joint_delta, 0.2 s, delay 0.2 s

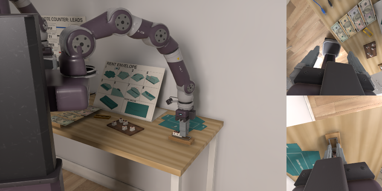R joints 72 67 30 56 -1 27 60, 201 -623 44, 0 -1 -100, -74 67 0, 16. L joints -23 44 3 89 0 44 23, 488 9 290, 0 0 -100, 0 -100 0, 94. Torso joints 824. Base. Camera -897 -263 614, 94 -15 -32, -16 -99 -1

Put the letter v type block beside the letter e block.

R498508498494500499502484 B500500500
